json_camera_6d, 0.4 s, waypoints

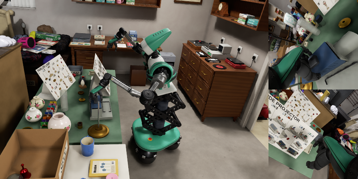R -229 -399 2139, -7 88 46, -99 0 -16, 40, tips 15 9 124, 15 84 125, 7 44 74, -10 40 66, -22 39 59. L -298 95 1619, 2 98 22, 98 -6 20, 47, tips 15 -4 124, 15 -87 125, 6 -45 63, -10 -42 56, -22 -42 51. Base. Camera 1701, 8 -88 -46
{"right": {"position": [-0.229, -0.399, 2.139], "rotation": [0.142, 0.470, -0.871, -0.987, 0.003, -0.159], "gripper": 0.040, "thumb": [0.015, 0.009, 0.124], "index": [0.015, 0.084, 0.125], "middle": [0.007, 0.044, 0.074], "ring": [-0.010, 0.040, 0.066], "little": [-0.022, 0.039, 0.059]}, "left": {"position": [-0.298, 0.095, 1.619], "rotation": [-0.204, -0.211, 0.956, 0.979, -0.064, 0.195], "gripper": 0.047, "thumb": [0.015, -0.004, 0.124], "index": [0.015, -0.087, 0.125], "middle": [0.006, -0.045, 0.063], "ring": [-0.010, -0.042, 0.056], "little": [-0.022, -0.042, 0.051]}, "base": [0.000, 0.000, 0.000]}

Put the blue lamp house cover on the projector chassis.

{"right": {"position": [-0.229, -0.399, 2.139], "rotation": [0.142, 0.470, -0.871, -0.987, 0.003, -0.159], "gripper": 0.040, "thumb": [0.015, 0.009, 0.124], "index": [0.015, 0.085, 0.125], "middle": [0.007, 0.044, 0.073], "ring": [-0.010, 0.040, 0.066], "little": [-0.022, 0.039, 0.059]}, "left": {"position": [-0.301, 0.098, 1.620], "rotation": [-0.205, -0.210, 0.956, 0.979, -0.063, 0.196], "gripper": 0.032, "thumb": [0.017, -0.038, 0.120], "index": [0.018, -0.054, 0.120], "middle": [0.006, -0.044, 0.063], "ring": [-0.011, -0.043, 0.056], "little": [-0.021, -0.041, 0.051]}, "base": [0.000, 0.000, 0.000]}
